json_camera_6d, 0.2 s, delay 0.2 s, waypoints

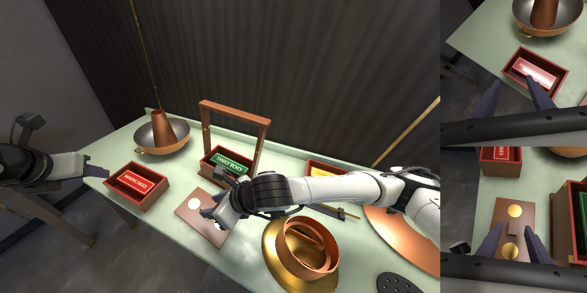R -32 189 466, -47 41 78, 57 -52 63, 50. L -375 87 430, -17 28 95, 97 -14 21, 58. Base. Head -6 40. Camera 523, 0 -76 -64
{"right": {"position": [-0.032, 0.189, 0.466], "rotation": [-0.667, -0.745, -0.012, 0.574, -0.524, 0.629], "gripper": 0.050}, "left": {"position": [-0.375, 0.087, 0.430], "rotation": [-0.192, -0.950, 0.246, 0.967, -0.141, 0.212], "gripper": 0.058}, "base": [0.000, 0.000, 0.000], "head": [-0.098, 0.700]}

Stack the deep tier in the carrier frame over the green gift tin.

{"right": {"position": [0.027, 0.138, 0.429], "rotation": [-0.689, -0.721, 0.076, 0.575, -0.479, 0.664], "gripper": 0.080}, "left": {"position": [-0.368, 0.094, 0.454], "rotation": [0.087, -0.952, 0.295, 0.994, 0.104, 0.041], "gripper": 0.026}, "base": [0.000, 0.000, 0.000], "head": [-0.090, 0.699]}
